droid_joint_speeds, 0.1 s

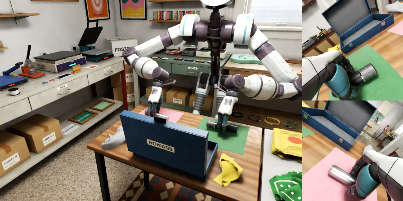R joints 69 58 -69 123 28 -71 69, 629 -212 836, 1 0 -100, 100 -1 1, 29, tips 21 33 153, 29 83 154, 6 83 154. L joints 45 47 -40 126 22 -82 52, 605 191 838, 0 1 -100, -100 1 0, 38, tips 22 -28 153, 30 -85 154, 6 -86 154. Torso joints 475. Base. Camera 1655 294 1456, -80 -42 -42, -45 89 -2

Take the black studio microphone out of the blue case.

[-0.02, -0.02, -0.01, -0.02, -0.02, 0.01, 0.00, 0.88, 0.000, 0.000, 0.000, 0.000, 0.000, 0.000, 0.000, 0.000, 0.000, -0.01, -0.01, -0.01, -0.02, -0.01, 0.01, 0.00, 0.80, 0.000, 0.000, 0.000, 0.000, 0.000, 0.000, 0.000, 0.000, 0.000, 0.000, 0.000, 0.000, 0.00]
